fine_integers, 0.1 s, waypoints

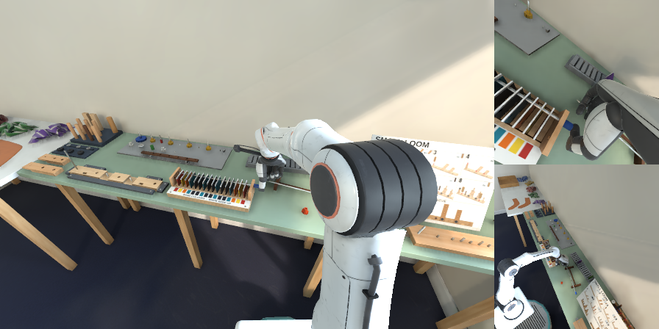R 631 81 37, -24 7 -97, 94 -24 -25, 13, tips 23 42 155, 25 91 157, 9 62 105, -14 57 93, -30 55 85. Camera 27 155 643, 78 -1 -62, -1 -100 0
63115,8052,3698,-23162,-17930,2270,1251,2340,4249,15507,2458,9090,15664,885,6170,10530,-1374,5698,9315,-3007,5535,8454

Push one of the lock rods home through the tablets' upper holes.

63108,7564,4198,-23211,-17893,2297,842,2540,4649,15307,2558,8690,15464,885,6170,10430,-1374,5698,9215,-3046,5609,8405
